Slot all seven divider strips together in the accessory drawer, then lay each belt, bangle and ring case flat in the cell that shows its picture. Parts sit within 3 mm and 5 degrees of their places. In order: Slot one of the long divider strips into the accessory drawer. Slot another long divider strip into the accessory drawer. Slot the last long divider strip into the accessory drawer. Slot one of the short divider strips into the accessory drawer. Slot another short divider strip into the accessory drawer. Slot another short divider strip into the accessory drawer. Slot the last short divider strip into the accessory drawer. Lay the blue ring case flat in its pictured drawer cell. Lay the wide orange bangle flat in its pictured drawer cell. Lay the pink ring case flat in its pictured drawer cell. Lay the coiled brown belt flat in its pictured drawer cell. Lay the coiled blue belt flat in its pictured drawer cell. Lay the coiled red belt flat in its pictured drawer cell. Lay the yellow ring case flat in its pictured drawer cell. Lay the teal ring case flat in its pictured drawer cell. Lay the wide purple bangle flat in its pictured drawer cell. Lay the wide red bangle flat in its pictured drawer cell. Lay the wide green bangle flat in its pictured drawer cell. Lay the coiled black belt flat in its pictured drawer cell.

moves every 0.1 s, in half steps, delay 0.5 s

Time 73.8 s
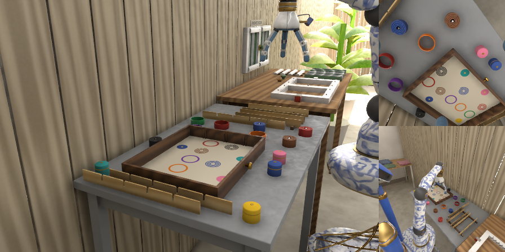C519 R583531531499600500477500403142t500418647i571541647m429541647e661495528

hold
R500496500
R500488500e500488500
R500478500e500476500
R500466500e502464500
R500458500e500458500
R500448500e498456500
R500448500e496458499
R500454500e498458500
R500458500e500458500
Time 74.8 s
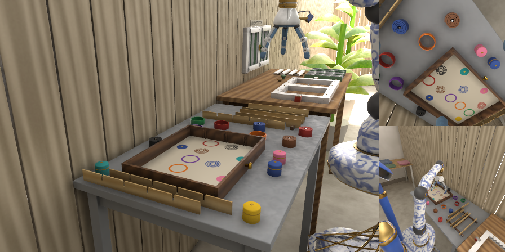C519 R583526531499600500478500403142t500418647i571541647m429541647e661491528

R500458500e500458500
R500458500e500458500
R500458500e500458500
R500456502e500458500
R500458500e500458500
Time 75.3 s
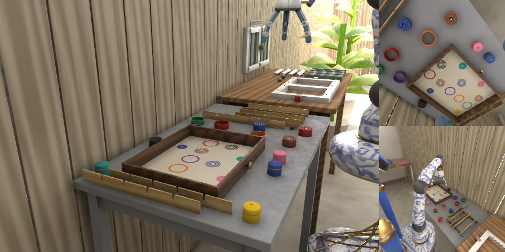C519 R583513531499600500477500403142t500418647i571541647m429541647e660479528

R500458500e502458500
R502460500e502458500
R502458500e500460500
R500460500e500460500
R498460500e500460500
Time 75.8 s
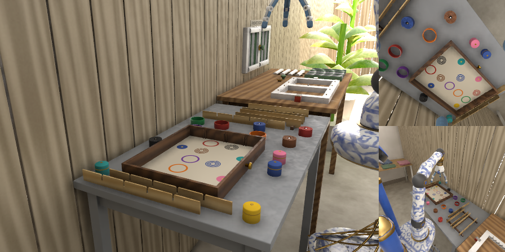C519 R583503531499600500477500403142t500418647i571541647m429541647e660470528

R500460500e500460500
R500462500e500460500
R500466500e504458501
R500476500e506462499
R502486500e504478499
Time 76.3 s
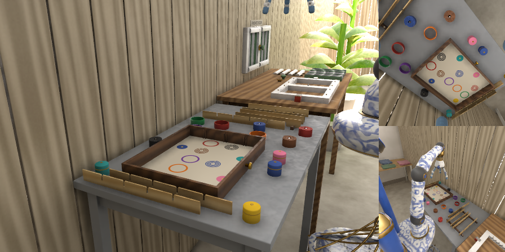C519 R583490531499600500477500403142t500418647i571541647m429541647e660456528

R500494500
hold
hold
hold
R481500491t500503500i497499500m503499500
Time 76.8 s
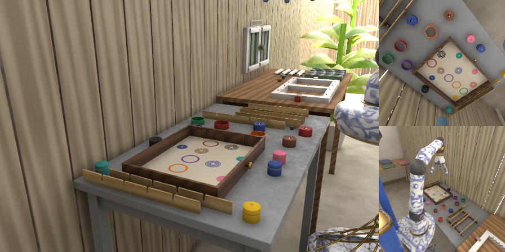C519 R583483531499600500477500403142t500418647i571541647m429541647e661448528

R462500483500502500500t500509500i493496500m507496500
R443500472t500512500i490494500m510494500
R438500466500504500500t500511500i491494500m509494500
R437500459t500508500i491495500m509495500
R437500457500504500500t500506500i491495500m509495500
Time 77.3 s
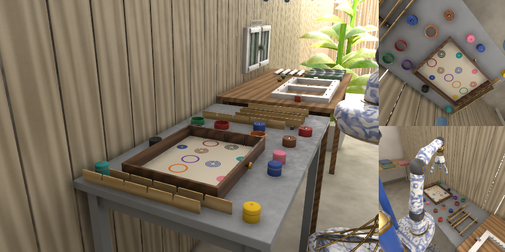C519 R583483531499600500477500403142t500418647i571541647m429541647e661447528

R433498455500506502500t500505500i491495500m509495500
R433502455500508502500t500505500i491495500m509495500
R447520461500506500500t500506500i491495500m509495500
R454540466500506500500t500507500i491494500m509494500
R441574472500508500500t500508500i490494500m510494500
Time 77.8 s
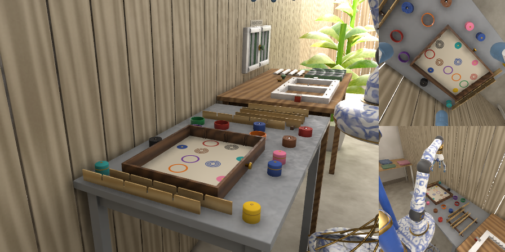C519 R568483522500600500475500403118t500433647i558533647m442533647e644452529

R422606478500508502500t500508500i490494500m510494500
R416620483500506502500t500508500i490494500m510494500
R421626485500506502500t500508500i489494500m511494500
R433626487500508502500t500509500i489494500m511494500
R443626488500508502500t500512500i489494500m511494500
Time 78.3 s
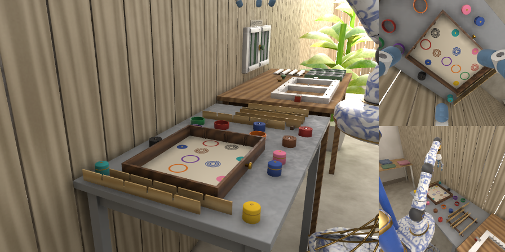C519 R552489511500600500468500405091t500442647i545526647m456526647e624464523

R453626492500506502500t500512500i489494500m511494500
R459628492500506502500t500513499i490494499m510494499
R464628495500506502500t500513499i494497499m506497499
R470630496500506502500t500513500i496497500m504497500
R476630497500506502500i499500500m501500500
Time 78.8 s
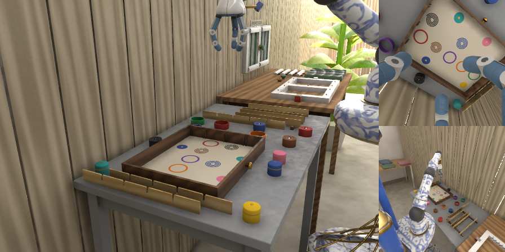C519 R532523507500600500462500408060t500455647i530517647m470517647e611478520

R484626500500506500500t500504499i491495497m509495497
R490618501500506500500t500502500i499499500m501499500
R492606501500504502500t500504498i496497498m504498498
R496590501t500510496i491495495m509495495
R500570500500502502500t500501500i501501500m499501500
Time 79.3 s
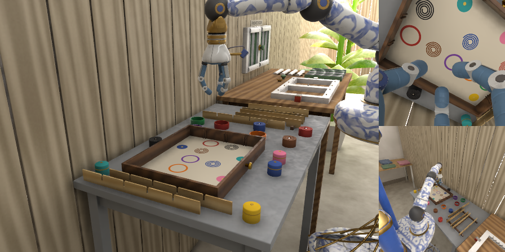C519 R522558504500600500456500410031t500474647i519511647m481511647e603490519

R500538500t500499502i504503502m496502502
hold
hold
hold
hold
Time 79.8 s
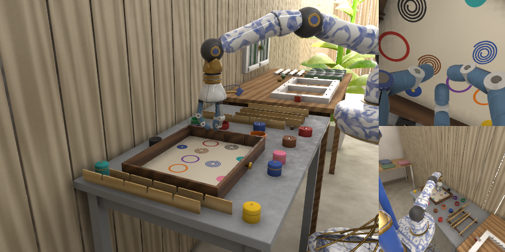C519 R520587504501600500453500412013t500483644i511506643m489507643e597503519

R500500500
B501502500
B504509500
B509519500
B515528500
B519537500
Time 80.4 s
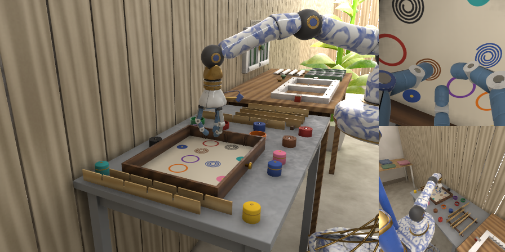C519 R520590504500600500452500412025t500480647i517510646m483510646e597504519

B522544499
B525551499
B528555500
B530558500
B530560500
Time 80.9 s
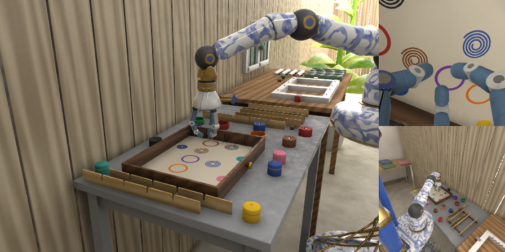C519 R512590494500600500452500412025t500480647i517510646m483510646e589504509

B530560500
B529556500
B527552499
B524547499
B520542500
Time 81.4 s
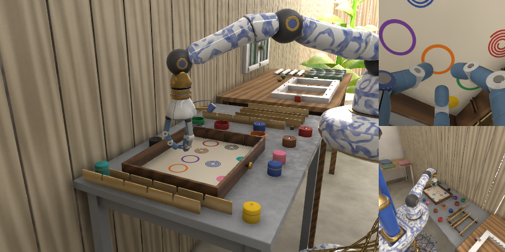C519 R492590472500600500452500412025t500480647i517510646m483510646e572505489

B516534500
B513525500
B508515500
hold
hold
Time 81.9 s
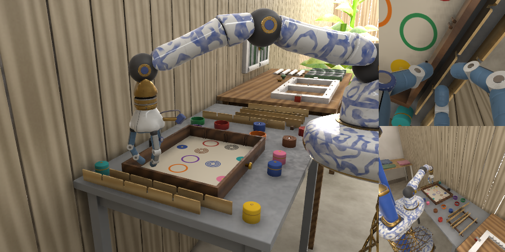C519 R471590447500600500452500412025t500480647i517510646m483510646e550505464

hold
hold
hold
hold
hold
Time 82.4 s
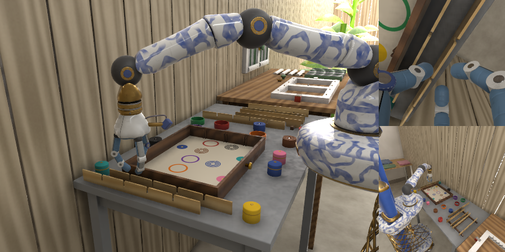C519 R465590439500600500452500412025t500480647i517510646m483510646e542505453

R500502500
R495510495
R491520493
R493528493
R497530496
R500520498
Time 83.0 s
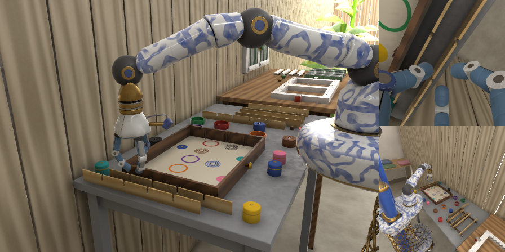C519 R465590439500600500452500412025t500480647i517510646m483510646e542505454

hold
hold
hold
R500516502t500501500
R500532502500500502500t500504498i496497498m504498498
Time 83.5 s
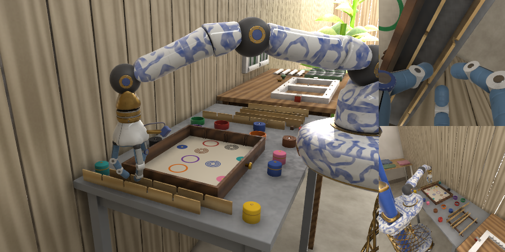C519 R464597438500600500452500412025t500480647i517510646m483510646e540511452

R498536502t500501500i499499500m501500500
R500530500
R500516500
R500504500
hold
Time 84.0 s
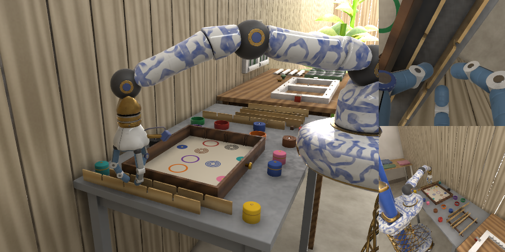C519 R464599438500600500452500412024t500480647i517510646m483510646e540511452

R500500500t500505500i496498500m504498500
hold
Rt500506500i496498500m504497500
Rt500506500i496498500m504497500
Rt500506500i496498500m504497500
Rt500506500i496497500m504498500
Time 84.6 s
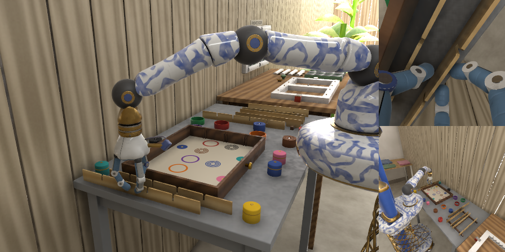C519 R463604438499600500452499412022t500481647i516509646m484510646e539515452

Rt500500499i496497500m500499500
Ri495497500m499500500
Ri495496500
Rt500502499i496497499m501499499
Rt500511495i489493492m512493493
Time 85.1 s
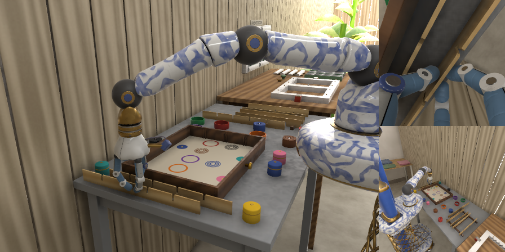C519 R463604438499600500452499412010t500489647i511507647m489507647e539515452

Rt500519490i480487484m522487485
Rt500525485i475483477m527484479
hold
Rt500523486i476484478
hold
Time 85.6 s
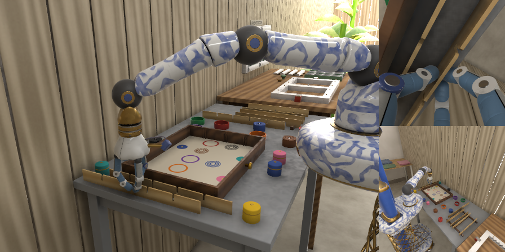C519 R463604438499600500452499412007t500487647i507505648m489507647e539515452

hold
R500476500
R502452502500502500500
R507428507500506500500
R516420516500514500500
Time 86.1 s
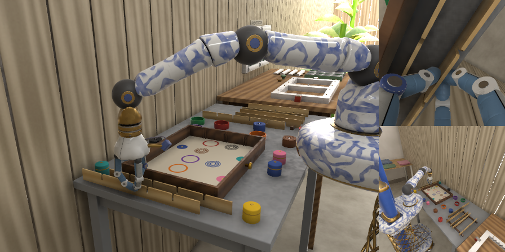C519 R463604438499600500452499412000t500491646i504505646m494505645e539515452

R540440546500536500500
R563468573498556498500
R572484580498564498500
R567494573498566498500
R562500567498566498500
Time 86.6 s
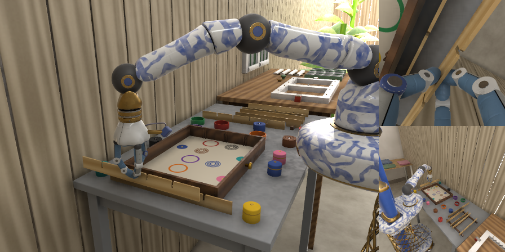C519 R464593439499600500449499414000t500491646i504505646m494505645e541508453

R560500566500566498500
R560500566500566498500
R560500564498566500500
R562500567498566500500
R563498569500564498500
